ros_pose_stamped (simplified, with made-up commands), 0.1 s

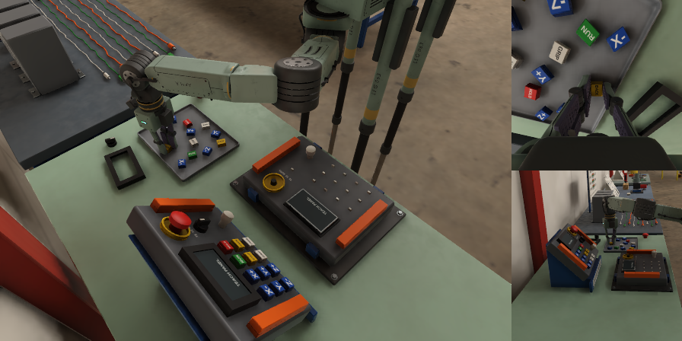R 718 -137 25, 0 0 -100, 94 33 0, 20. Base. Camera 962 545 716, -41 -49 -77, -74 67 -3
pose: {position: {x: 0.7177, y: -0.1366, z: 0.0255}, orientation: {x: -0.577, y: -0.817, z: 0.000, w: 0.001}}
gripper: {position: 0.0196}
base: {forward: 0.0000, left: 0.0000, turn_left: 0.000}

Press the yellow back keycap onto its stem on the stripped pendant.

pose: {position: {x: 0.7170, y: -0.1326, z: 0.0345}, orientation: {x: -0.577, y: -0.817, z: 0.000, w: 0.001}}
gripper: {position: 0.0000}
base: {forward: -0.0001, left: 0.0003, turn_left: 0.000}
